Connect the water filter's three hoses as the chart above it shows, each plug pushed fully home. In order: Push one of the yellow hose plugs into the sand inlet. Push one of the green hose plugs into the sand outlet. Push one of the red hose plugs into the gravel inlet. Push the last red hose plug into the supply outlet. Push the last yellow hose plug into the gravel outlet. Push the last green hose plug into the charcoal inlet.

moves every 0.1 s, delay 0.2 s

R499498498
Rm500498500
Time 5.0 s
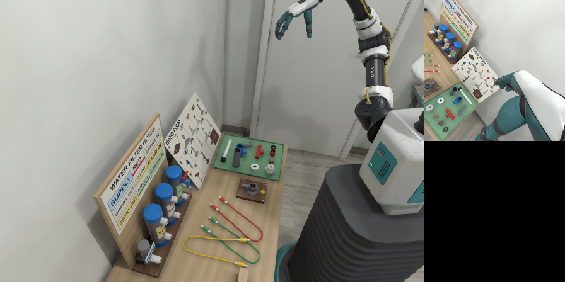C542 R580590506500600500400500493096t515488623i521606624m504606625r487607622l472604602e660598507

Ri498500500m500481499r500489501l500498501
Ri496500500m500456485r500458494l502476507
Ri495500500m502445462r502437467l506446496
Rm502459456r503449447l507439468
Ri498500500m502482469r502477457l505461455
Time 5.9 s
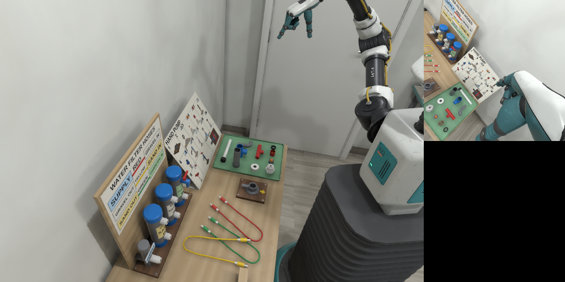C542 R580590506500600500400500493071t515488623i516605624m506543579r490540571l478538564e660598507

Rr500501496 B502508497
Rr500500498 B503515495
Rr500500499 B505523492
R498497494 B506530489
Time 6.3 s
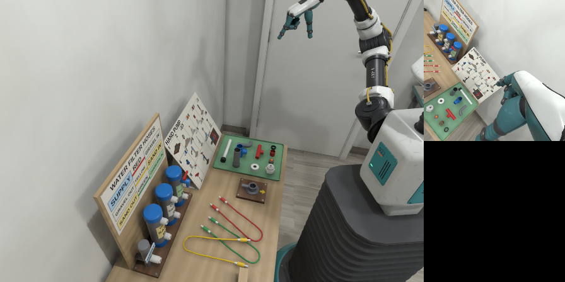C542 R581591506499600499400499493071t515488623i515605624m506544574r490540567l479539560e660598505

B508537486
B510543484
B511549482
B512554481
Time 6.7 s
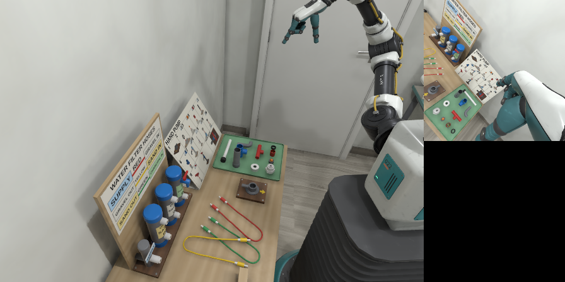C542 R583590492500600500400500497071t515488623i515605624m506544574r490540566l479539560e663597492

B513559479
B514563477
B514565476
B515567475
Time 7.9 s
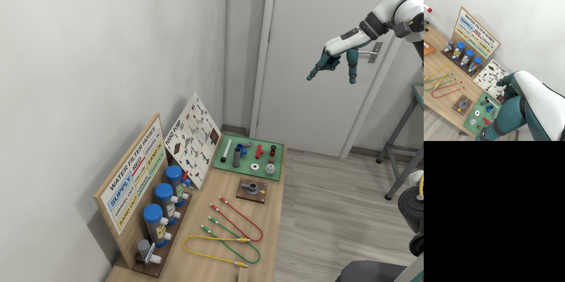C542 R586590420500600500402500518071t515488623i515605624m506544574r490540566l479539560e664598405

B510547483
B509541485
B508536487
B506529489
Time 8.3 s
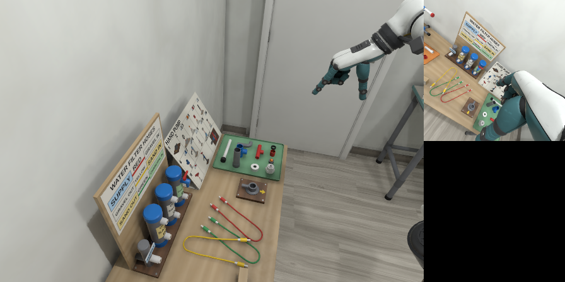C542 R584590401500600500403500524071t515488623i515605624m506544574r490540566l479539560e661599380

B504521492
B503514495
hold
hold
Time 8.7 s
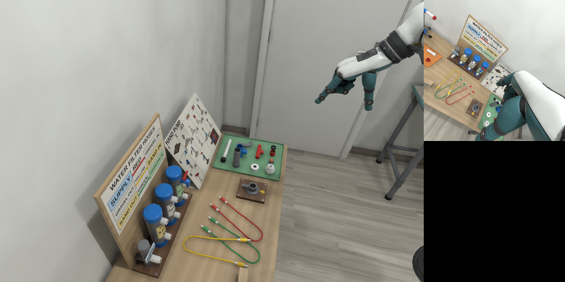C542 R583590391500600500404500527071t515488623i515605624m506544574r490540566l479539560e659599367

hold
hold
hold
hold
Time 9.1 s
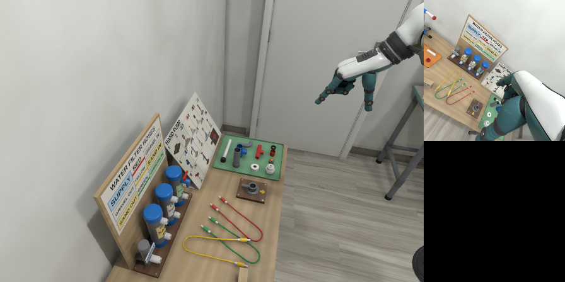C542 R584591392499600500404500527071t515488623i515605624m506544574r490540566l479539560e658599365

hold
hold
hold
R494503502500500499500t500509502i500491502
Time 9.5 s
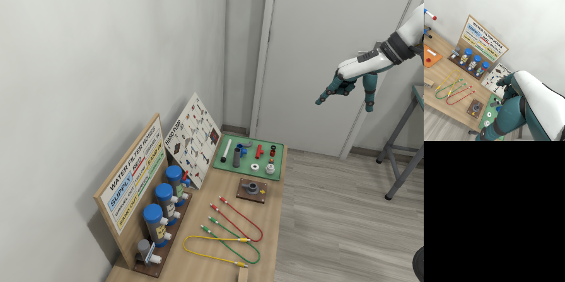C542 R583590391500600500404500527071t515488623i515605624m506544574r490540566l479539560e659598365

R489507503501500498500t500512501i500489501
R484511505501501497500t500512501i500487501
R481513507501501497500t500509498i500489493
R478517509500501496500t500510492i500488486
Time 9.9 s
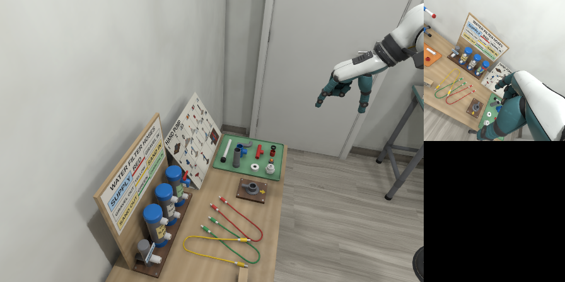C542 R581593392501600500404501527056t515498625i516595625m506544574r490540566l479539560e658599366

R475522511501501496500t500512485i500488483
R472527512501501495500t501511485i501490489
R468532513502501495500t501511489i501489495
R465537514502501495500t501512495i501491499
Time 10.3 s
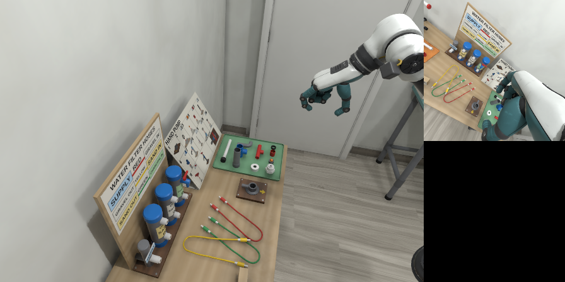C542 R573601396507600501404506528033t516512614i516579610m506544574r490540566l479539560e652601370

R463542514502501496500t501508498i501495500
R462549515503501496500t500503499i500498500
R462551515503502497500i500499500
R467546514503502498500
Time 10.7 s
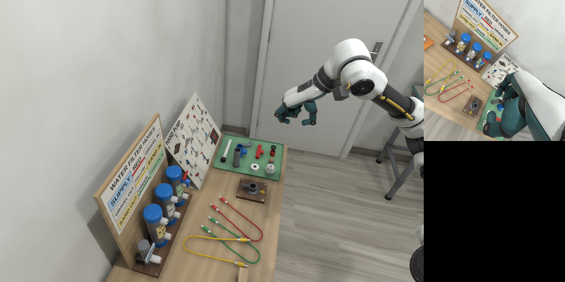C542 R559618403513599503405512530017t517524606i517569608m506543574r490540566l479539560e642609378

R474538511504502499500t500499500i500498499e470548511
R478533509504502500500t500501500i500499500e465558510
R474538510503503501500t500503500i500497499l500500499e472550504
R471546512504504501500t501507499i501493498m500500497r500500497l500500498e476547499
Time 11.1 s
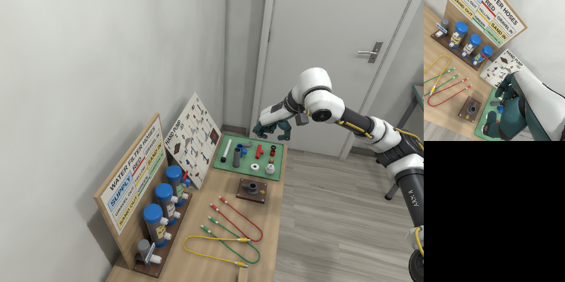C542 R547637408516598506407513533017t517523606i517568607m506543574r490540566l479539560e631625384

R470554513505507502500t501501500i500501500m500500501r501500500l500501500e471555494
R471559514506509502500m500500501r500500501l500500501
R474562513506512500500t500498501
R477562511506515498500
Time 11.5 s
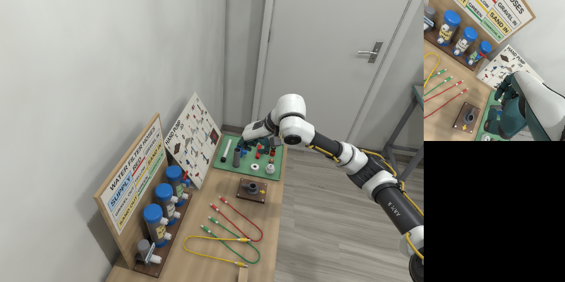C542 R536657414515598510409509541012t517527606i518565607m506543573r490540565l479539559e618646384

R481563505506517495500
R486563498505518492500
R490563488504520489500
R493561480504521486500
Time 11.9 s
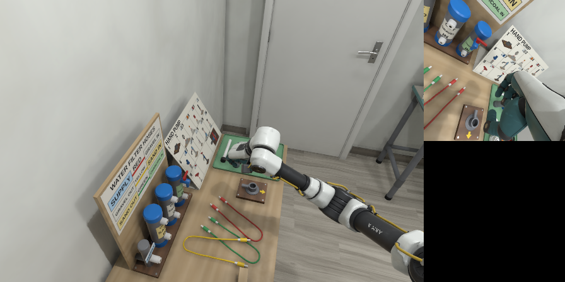C542 R527683418521597513420509559014t517526607i517568607m506543574r490540566l478539560e601673372

R496558470505521483500
R499555462507522480500
R503551455510523479500
R507547452513523478500
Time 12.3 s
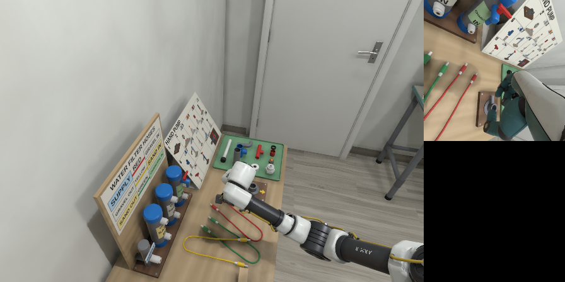C542 R525708409543590509444519580014t517526607i517568607m506543574r490540566l478539560e583689352

R510540454516521481500
R511533459518517484500
R510522468516511488500
R507515477513507491500
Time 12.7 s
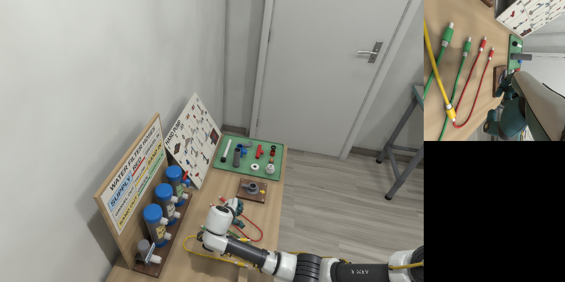C542 R529726391568573507476513596014t517526607i517568607m506543574r490540566l478539560e573697330

R504506487508503495500
R502502494503501498500
hold
hold
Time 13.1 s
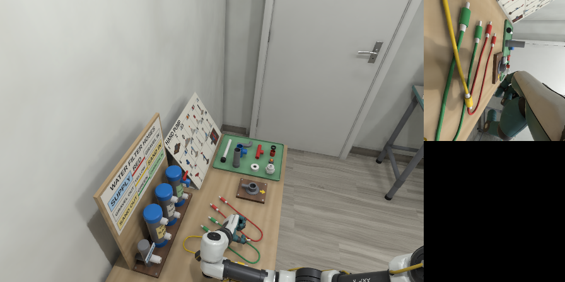C542 R532731383576564512485500599014t517526607i517568607m506543574r490540566l478539560e571699320

hold
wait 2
R501497499
R501497498
R501497498
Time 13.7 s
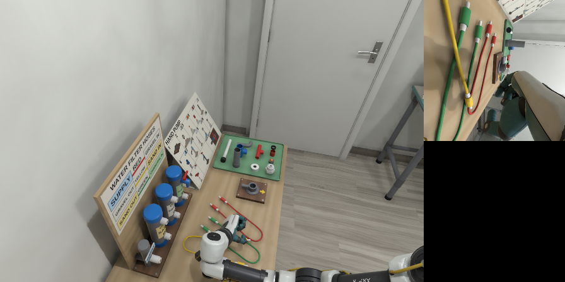C542 R532731383576564511485500599014t517526607i517568607m506543574r490540566l478539560e571699320

hold
R501498499
hold
R501501499500502500500
R502510499500506500500
R502520499500510500500
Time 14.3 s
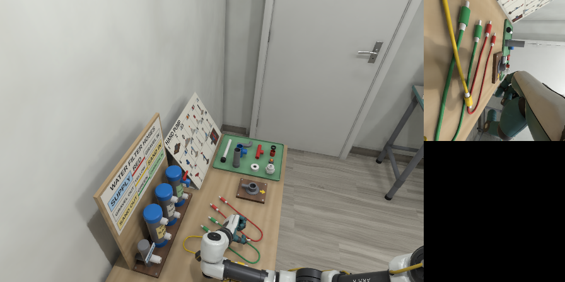C542 R532731383576564511485500599014t517526607i517568607m506543574r490540566l478539560e571699320

R503527498500512500500
R503528498501511501500
R502523498501507501500
R501514499t500505500i500495501
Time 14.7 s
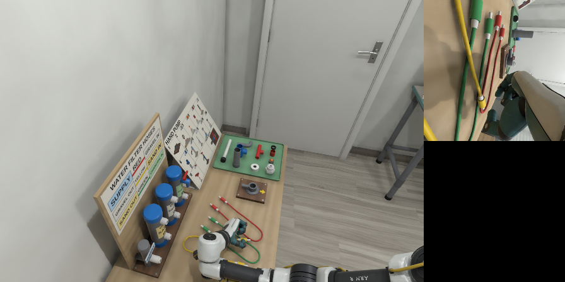C542 R533740382577564500499500600014t517526607i517568607m506543574r490540566l478539560e567696322

R501506499
Ri500495500
Ri501494500
Rt500501500i501494500
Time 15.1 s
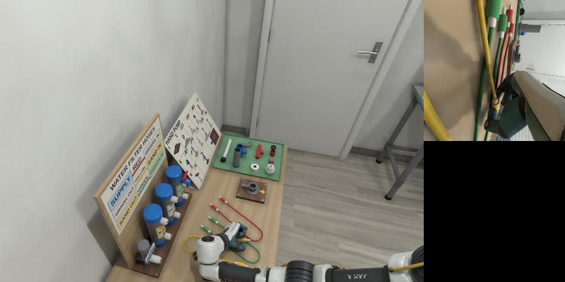C542 R533746382577564498503500600008t517530607i517564608m506543574r490540566l478539560e564693323

Rt500501500i501494500
Rt500503500i500494500
Rt500501499i500497498
Rt501511495i502489494m500500498r500500498l501501498
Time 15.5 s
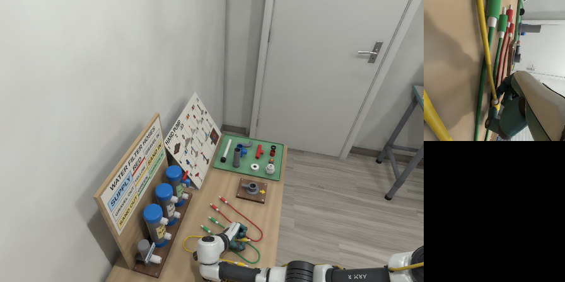C542 R533746382576564498503500600004t517531607i518559609m506543574r490540566l478539560e564693323

Rt502519489i504482487m500500497r500500497l501500497
Rt503522487i505479485m500500497l501500497
Rm500500497r500500497l501500497
Rt503521488m500500497r500500497
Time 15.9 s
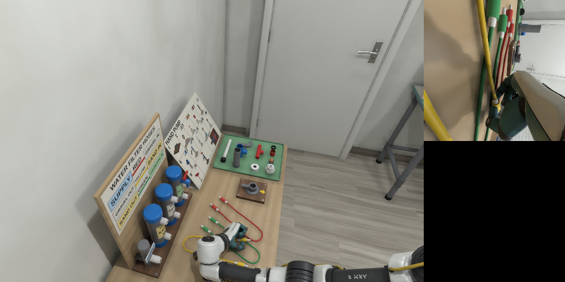C542 R533746382576564498503500600001t517533606i519557608m506543572r490540564l479539558e564693323

Ri505479485m500500497l500500498
Rt502515492i503485490m500500497r500500497l500500498
Rt501516491i503487492m500501498l500500498
Ri503487491r500501497l500501498
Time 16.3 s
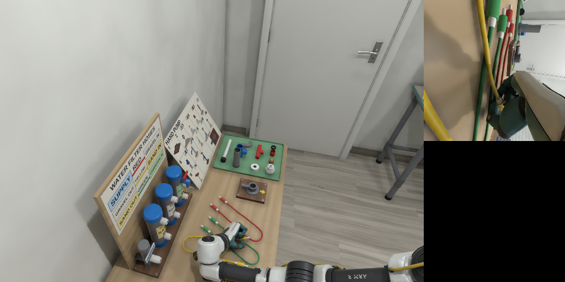C542 R533746382576564498503500600000t519539604i520549605m506544565r490540561l479539555e564693323

Rt501515492i502488492m500501498l500501498
Rm500500499
Rt500509495i501493495m500499502r500500501l500500501
Rt499498499i499507499m500499504r500498503l500500503
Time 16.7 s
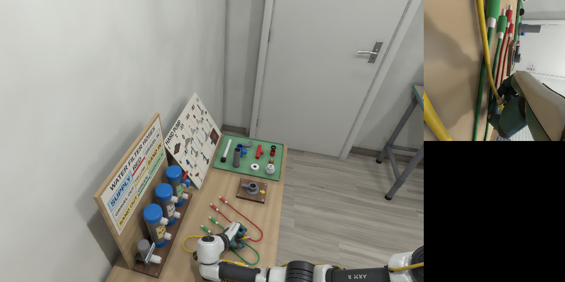C542 R533746382576565498503500600000t518540605i520549606m506545562r490541558l479540552e564693323

Rt499489501i497517501m500497508r500499506l500499507
Rt499486501i497519501m500499507
Rt499487502i497515501m500500506
Rt500494501i499506501m500501506r500500502
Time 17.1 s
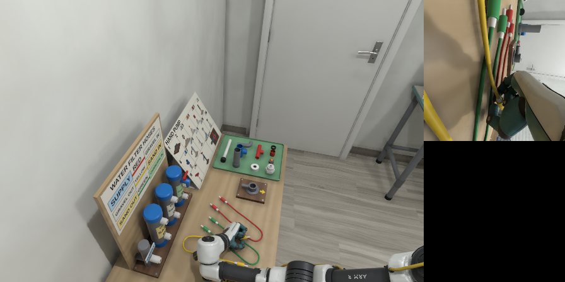C542 R533746382576564498503500600002t518534606i518561607m506543568r490539562l478539557e564693323

Ri500500501m500500504r500500502
R501497499i500498500
R501490499r500501501
R501481499500499500500
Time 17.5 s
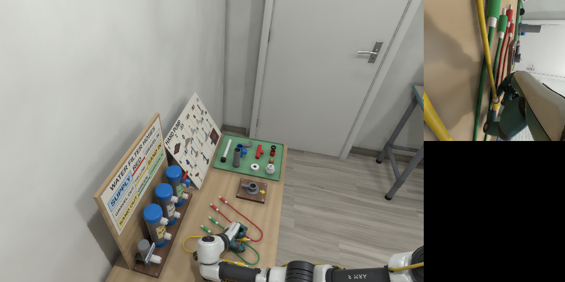C542 R533746382576564498503500600016t517525607i517569608m506543574r490540565l478539559e564693323

R500472499500494500500
R500468498500489500500
R501471497500488500500
R501478497500490499500
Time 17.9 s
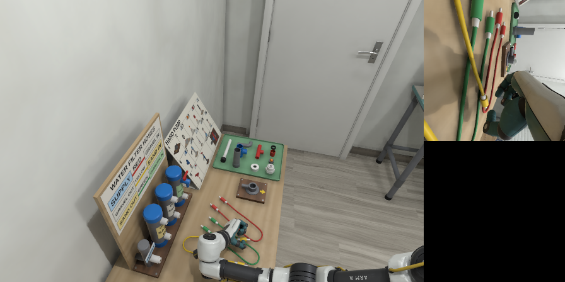C542 R533738382576565502498500600016t518525607i517569608m506543574r490540566l478539559e567696322

R501487498500494499500
hold
hold
hold
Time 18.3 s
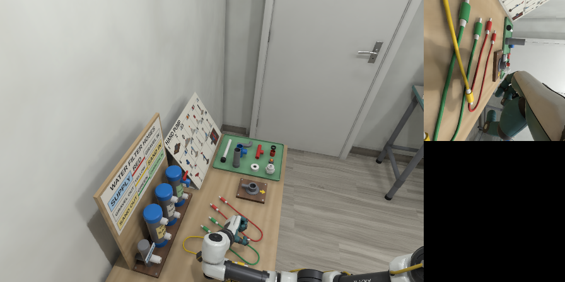C542 R533731382576564511486500599016t518525607i517569608m506543574r490540566l478539559e572700320

R499508500500504500500
R499519501500508500500
R499526501500510500500
R499528501500510501500
R499522500
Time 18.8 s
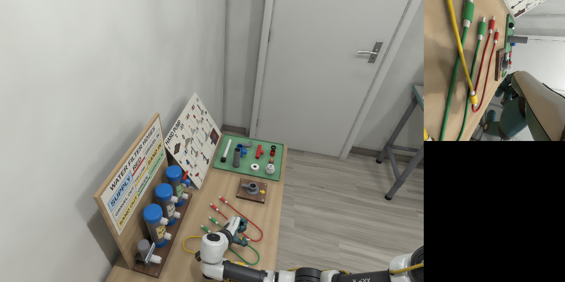C542 R533735382577564507491500600016t518525607i517569608m506543574r490540566l478539559e570698321

R500515499
R501507498500501500500
hold
hold
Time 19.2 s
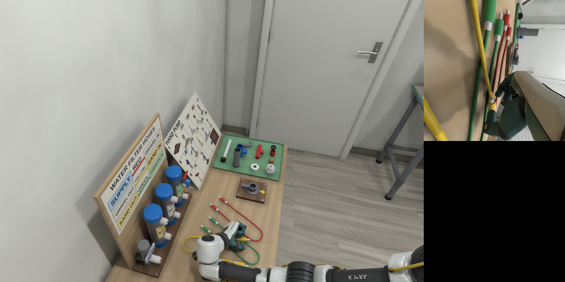C542 R532745382577564500500500600015t518525607i517569608m506543574r490540566l478539559e565694322

hold
hold
R501499499t500505499i501495500
hold
Ri501495500
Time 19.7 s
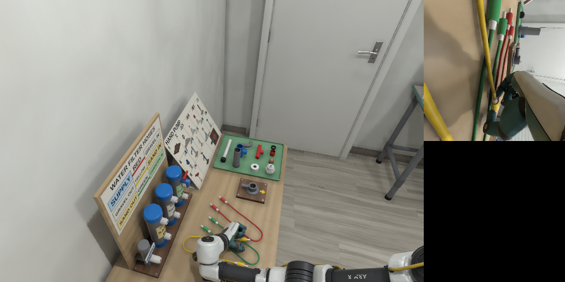C542 R533746382577564499501500600015t518525607i517568608m506543574r490540566l478539559e564693322

R501498499t500502500i500495500
Ri500495500
Rt500502500i500495500
Rt500503500i501495500
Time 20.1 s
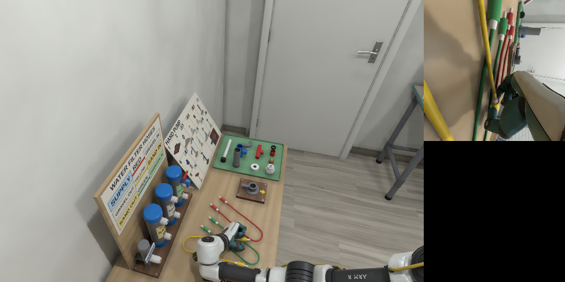C542 R533746382577564499501500600007t518530606i518562608m506543574r490540566l478539559e564693322

Rt500501500i500502500
R501497499t500499500i500505499
Ri499505499
hold
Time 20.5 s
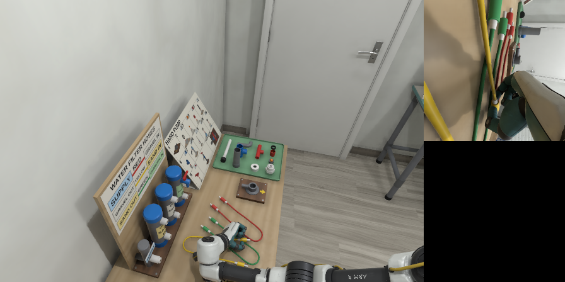C542 R533746382577564499501500600005t517532607i518560608m506543574r490540566l478539559e564693322

Rt500503500i500497500
Rt500505500i500495500
Ri501495500
Rt500501500i500499500
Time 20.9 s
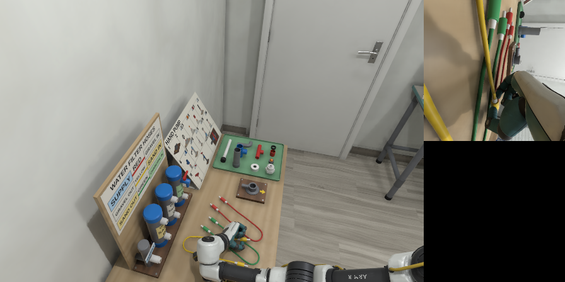C542 R533746382577564499501500600005t517532606i518562608m506543574r490540566l478539559e564694322

Rt501501498i501497498m500500499r500500499
Rt501506496i501493496m500500497r500500497l501500497
Rt501509494i502490494
Rm500500497r500500497
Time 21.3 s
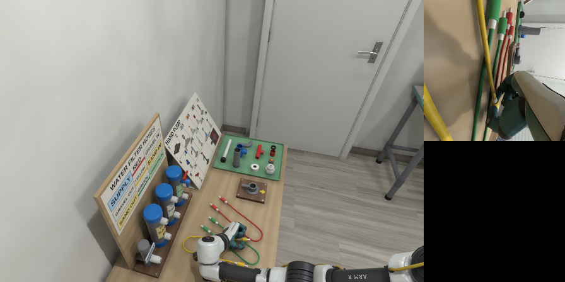C542 R533746382577564499501500600003t518534606i518560608m506543574r490540565l478539559e564694322

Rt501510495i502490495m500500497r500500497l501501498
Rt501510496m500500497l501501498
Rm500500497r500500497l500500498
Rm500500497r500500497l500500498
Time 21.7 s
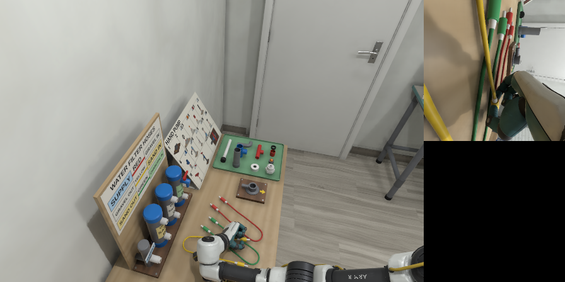C542 R533746382577564499501500600002t518534605i519560607m506543570r490540561l479540556e564694322

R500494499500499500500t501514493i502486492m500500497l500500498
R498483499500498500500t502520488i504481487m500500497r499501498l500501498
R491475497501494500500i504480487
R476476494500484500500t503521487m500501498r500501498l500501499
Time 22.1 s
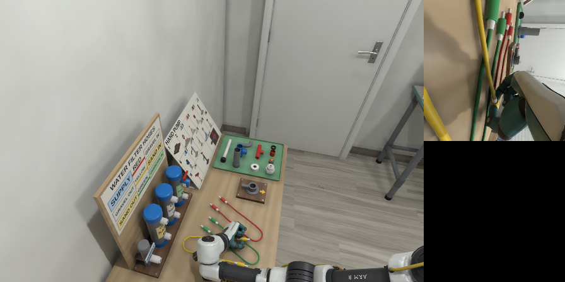C542 R533745382577564500500500600002t518534606i518560608m506543566r491540558l479540553e565694322

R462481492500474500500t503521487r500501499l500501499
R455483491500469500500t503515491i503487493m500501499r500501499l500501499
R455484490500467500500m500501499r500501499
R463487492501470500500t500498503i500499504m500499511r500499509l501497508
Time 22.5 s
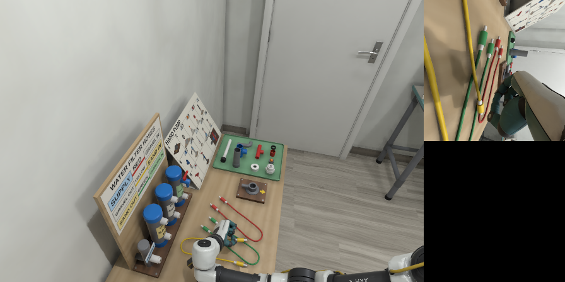C542 R521736381574564519475500597000t518541603i520552604m506544563r490541557l478542552e565695318

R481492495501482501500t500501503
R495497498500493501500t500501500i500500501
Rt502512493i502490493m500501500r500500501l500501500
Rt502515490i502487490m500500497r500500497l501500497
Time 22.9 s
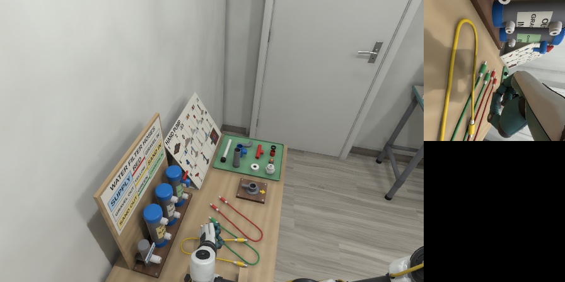C542 R509732379564564542445500583000t518540607i519552608m506543573r490540565l479539559e566697312

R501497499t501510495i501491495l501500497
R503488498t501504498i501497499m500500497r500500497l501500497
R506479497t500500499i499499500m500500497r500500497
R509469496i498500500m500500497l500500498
